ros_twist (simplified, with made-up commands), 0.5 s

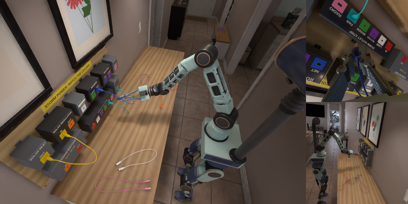R 668 -51 263, 90 29 -31, -43 57 -70, 11. Base. Camera 335 625 992, 13 -69 -71, -97 -25 7

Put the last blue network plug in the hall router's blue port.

twist: {linear: {x: 0.011, y: -0.053, z: 0.120}, angular: {x: -0.66, y: -0.70, z: 0.42}}
gripper: {position: 0.000}
cmd_vel: {linear: {x: 0.000, y: 0.000}, angular: {z: 0.000}}
